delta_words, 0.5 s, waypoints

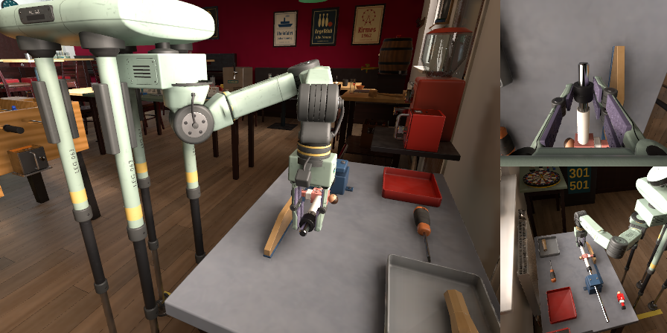R 121 325 516, 0 100 0, -91 0 42, 30. Base. Camera 1177, 0 36 93, 100 1 0

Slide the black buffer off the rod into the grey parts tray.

R left 17 near 74 tipaway 0 close 30 B500500500
